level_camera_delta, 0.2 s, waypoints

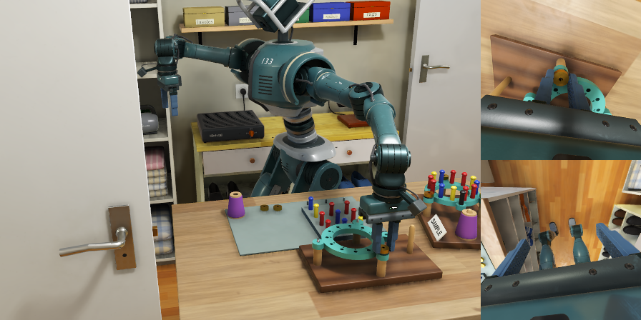R -258 433 1653, 0 100 0, -40 0 92, 110. L 306 575 943, 0 100 -1, -98 0 -21, 24. Base. Camera 673, -1 36 93, 100 3 0

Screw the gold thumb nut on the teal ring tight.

R500500499500500500500 L501506501500536500476
